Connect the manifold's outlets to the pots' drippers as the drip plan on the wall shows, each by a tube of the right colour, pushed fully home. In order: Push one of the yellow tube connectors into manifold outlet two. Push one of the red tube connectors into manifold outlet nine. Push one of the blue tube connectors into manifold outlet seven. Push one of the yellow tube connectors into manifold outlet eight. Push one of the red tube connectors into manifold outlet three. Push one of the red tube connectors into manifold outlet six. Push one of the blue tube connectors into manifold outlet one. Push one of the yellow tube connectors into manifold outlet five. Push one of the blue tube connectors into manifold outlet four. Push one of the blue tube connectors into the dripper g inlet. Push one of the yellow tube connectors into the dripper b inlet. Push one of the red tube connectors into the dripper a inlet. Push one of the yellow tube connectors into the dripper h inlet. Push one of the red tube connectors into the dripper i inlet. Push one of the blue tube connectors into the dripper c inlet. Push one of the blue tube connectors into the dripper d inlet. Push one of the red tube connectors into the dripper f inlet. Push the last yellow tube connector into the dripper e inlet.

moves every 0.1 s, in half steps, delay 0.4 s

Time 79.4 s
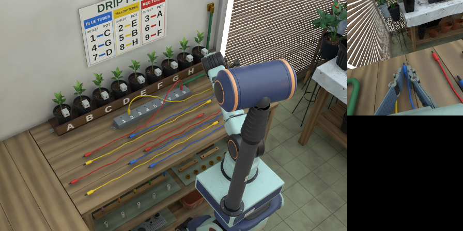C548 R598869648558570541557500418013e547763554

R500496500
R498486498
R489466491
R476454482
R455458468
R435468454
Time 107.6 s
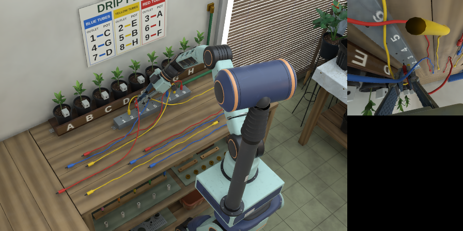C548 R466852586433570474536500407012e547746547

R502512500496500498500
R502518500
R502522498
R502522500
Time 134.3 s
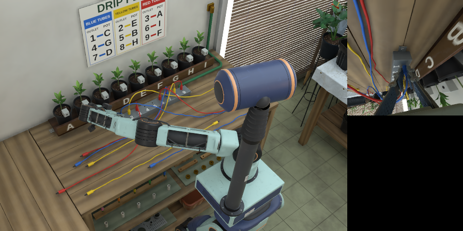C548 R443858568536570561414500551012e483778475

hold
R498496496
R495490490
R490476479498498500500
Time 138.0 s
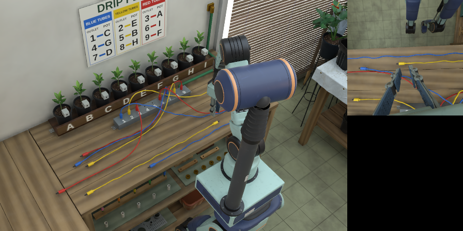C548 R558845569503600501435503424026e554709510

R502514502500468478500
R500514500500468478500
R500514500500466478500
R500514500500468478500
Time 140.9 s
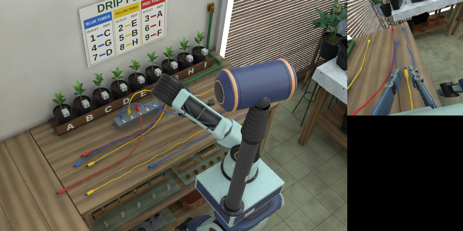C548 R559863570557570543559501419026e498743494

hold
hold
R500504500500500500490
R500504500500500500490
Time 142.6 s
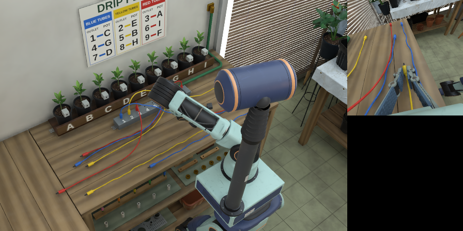C548 R558869570558570542558500419012e496748496

R500484500498500502500
R502458500499504508500
R500438498498508516500
R495422494494512525500
R491414495493514531500e639368508
R486418497491514533500e647386502
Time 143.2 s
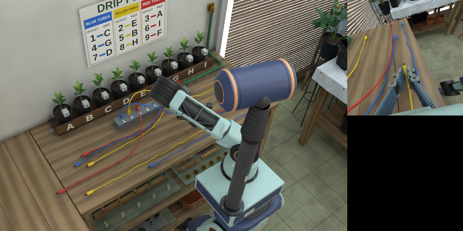C548 R558867570557571542559500419012e497745496

R474428503491516535500
R453446513491516535500
R434464523491514535500
R417476530491514535500
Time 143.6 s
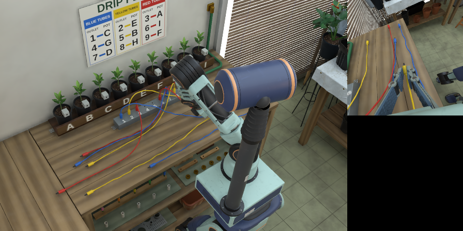C548 R557849569545583534550509414012e527715497

R413486531491514535500
R411488531492514537500
R409488533492514539500
R409488533492514539500
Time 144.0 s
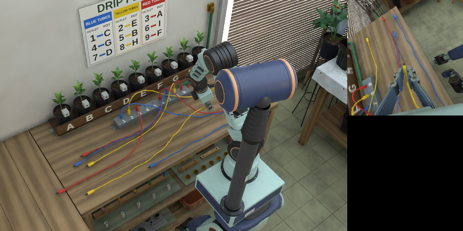C548 R545838572525594525537515408012e544707499

R409488533492514537500
R409488533492516537500
R409488533494516537500
R411488531494514539500
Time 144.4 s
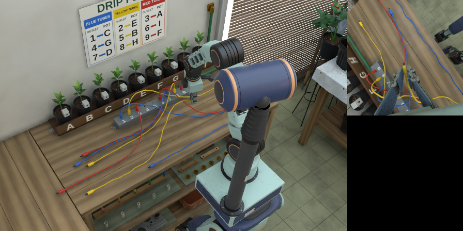C548 R528836578504598518524517404012e548708504

R413490531494514539500e508520539
R425504530492514537500
R436520524492514537500
R452536523492514539500
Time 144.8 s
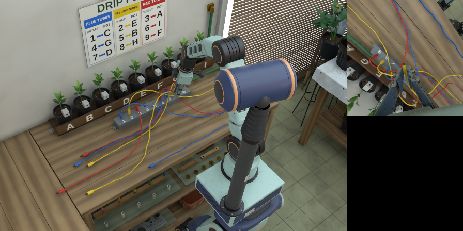C548 R507832586477596513507515401012e551712514

R468548521494516539500
R474554519494516537500
R477556516493514535500
R483550512495510527500
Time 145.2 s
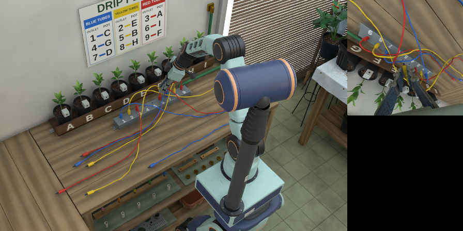C548 R491833592453588511494510401012e554718524

R489546507496508519500
R494536503497504510500
R498528500
R500518500
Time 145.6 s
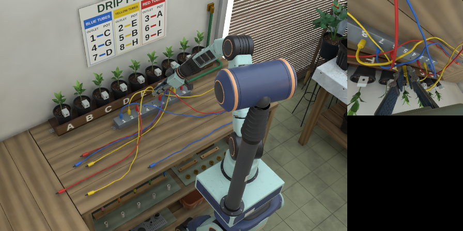C548 R486844597434574513482502402012e567729539

R500510500
hold
hold
hold
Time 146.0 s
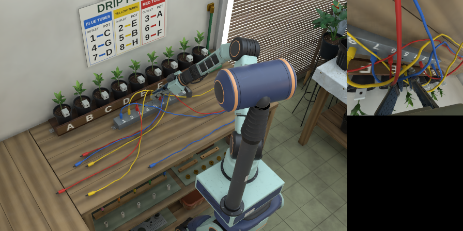C548 R485850597430570514480499402012e571735544

hold
hold
hold
hold
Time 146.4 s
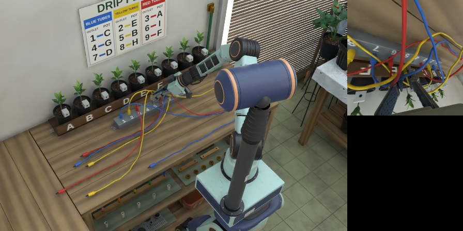C548 R485852597430570514480499402012e572736545

hold
hold
hold
hold
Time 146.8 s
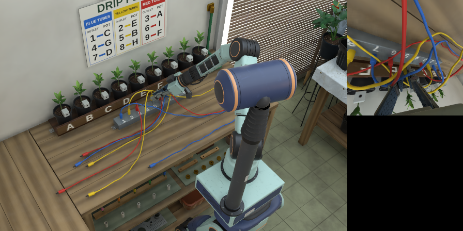C548 R485852597430570514480499402012e572736545

R500504500
R502508500500500502500
R502514500
R502518500498500504500e507516511
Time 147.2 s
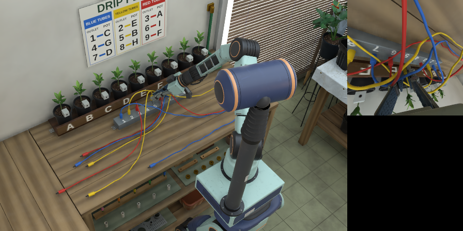C548 R485852597430570514480499402012e572736545

R500522500
R500524500
R500524500
R500528500500500498500
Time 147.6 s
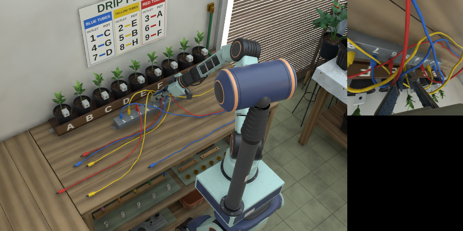C548 R485853597429569514480499402012e573737546

R502526500
R502526500
R504520498
R504518498
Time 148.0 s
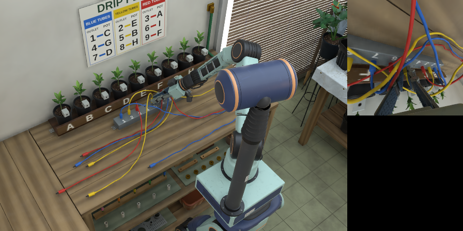C548 R485857597428568514480498402012e575742548

R504516498
R502510498
R500504500
R500500500
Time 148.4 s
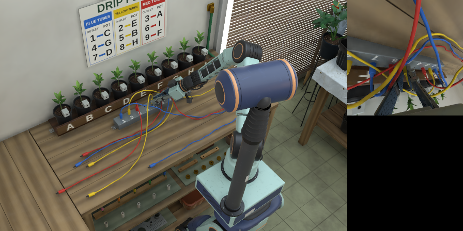C548 R485858597427567514480499402012e576743549

R500498500
hold
hold
R500498498500500500513
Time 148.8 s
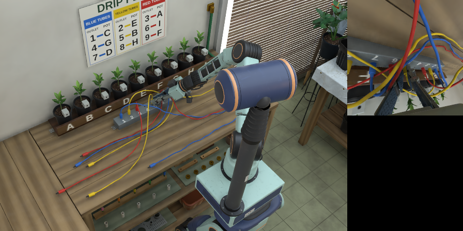C548 R485858597428568514479498402012e574742548

hold
R500500500
hold
R504498500
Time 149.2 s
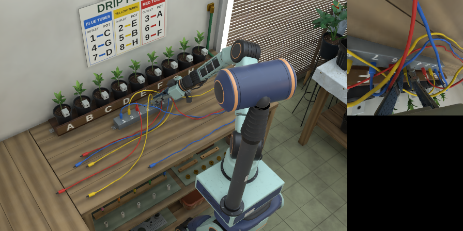C548 R485858597429569514479499402013e574741548

R510492497
R522480496496502500500
R532466495492508499500
R535454492486514497500
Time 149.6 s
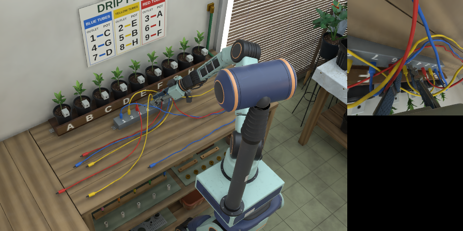C548 R485858597429569514479499402026e574741548

R533448489478520496500
R519444488473524495500
R503440486471524493500
R488440483471524493500
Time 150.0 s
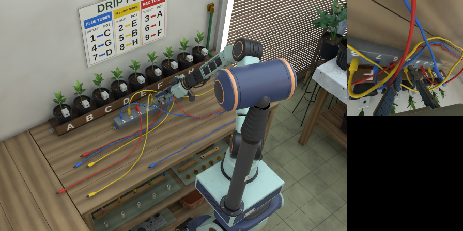C548 R491852596430570514475495403026e575733543

R480440482471526495500
R481450472471526495500
R488466459471526495500
R497482446471526495500
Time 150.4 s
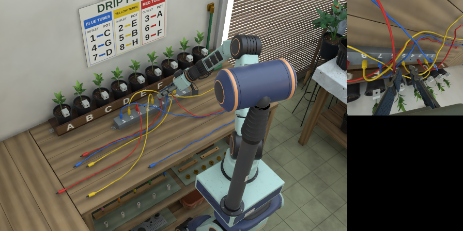C548 R494840593435575512459478412026e566721531

R504496437471526493500
R507504431471526493500
R507506429471524495500
R507506429471524495500
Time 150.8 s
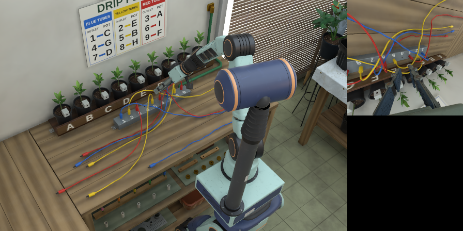C548 R491831587439579508443464426026e560716523

R507504429471526495500
R507504429471526495500
R507504429471526495500
R507506429469524493500
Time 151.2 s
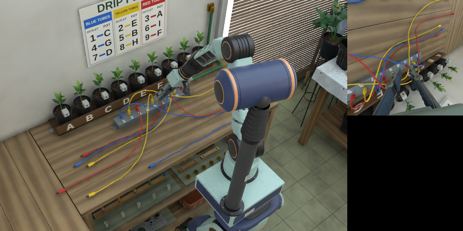C548 R492831571444583502428452450026e558710513

R507506429471524493500
R507506429471526495500
R507504429471526495500
R507504429469524495500
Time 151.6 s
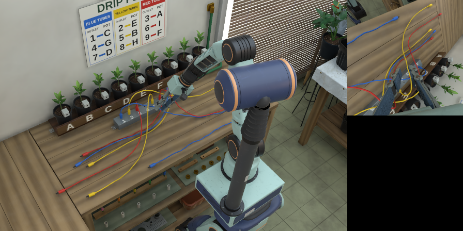C548 R493831557447584496419448473026e558707508

R507504429471524495500
R507504431471526495500
R507504429471526495500
R505508431471524495500
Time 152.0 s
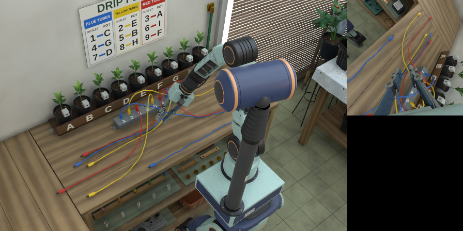C548 R495833542449585488414448501026e558705502

R502512436471524495500
R493522444471524495500
R480534458471524495500
R470546465471526493500
